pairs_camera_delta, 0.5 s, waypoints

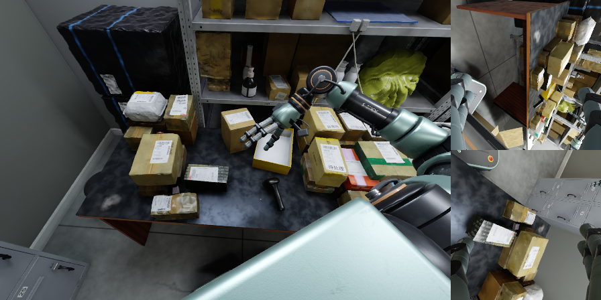R 101 -18 563, -63 68 38, -59 -10 -80, 126, tips 0 -75 146, 12 73 147, -12 73 147. L -696 441 362, 42 -23 88, 10 -95 -29, 126, tips 0 75 146, 12 -74 147, -12 -74 147. Camera 1571, 0 -63 -77

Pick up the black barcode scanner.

R: position x=+36 y=+47 z=+58 rotation rx=+0.4 ry=+4.5 rz=-1.9 grip=-35 thumb thumb_x=+0 thumb_y=+18 thumb_z=+0 index index_x=+0 index_y=-23 index_z=+0 middle middle_x=+0 middle_y=-23 middle_z=+0 | L: position x=+45 y=-53 z=+49 rotation rx=-7.4 ry=+10.1 rz=-8.7 grip=-35 thumb thumb_x=+0 thumb_y=-18 thumb_z=+0 index index_x=+0 index_y=+23 index_z=+0 middle middle_x=+0 middle_y=+23 middle_z=+0
